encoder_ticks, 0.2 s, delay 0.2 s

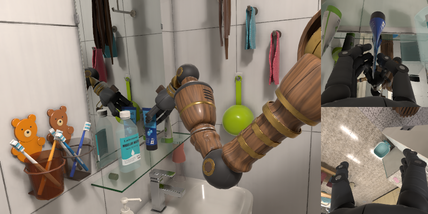R joints 8 107 91 -73 97 91, 424 -602 287, 0 0 -100, 0 100 0, 126, tips 0 -75 145, 23 74 147, 0 74 147, -23 74 147. L joints 29 25 106 -3 -98 -56, 647 466 138, 54 46 -71, -65 76 0, 12, tips 0 15 145, 23 -15 146, 0 -14 146, -23 -12 147. Torso joints 929. Camera -293 684 390, 94 -26 -21, -28 -96 -7
2134,3269,3087,1223,3153,3086,126,0,-75,145,23,74,147,0,74,147,-23,74,147,2377,2330,3250,2018,929,1411,12,0,15,145,23,-15,146,0,-14,146,-23,-12,147,929

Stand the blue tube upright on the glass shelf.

2140,3263,3088,1218,3159,3086,126,0,-75,145,23,74,147,0,74,147,-23,74,147,2340,2362,3270,2059,945,1432,0,0,3,139,23,-8,144,0,-9,144,-23,-4,144,929
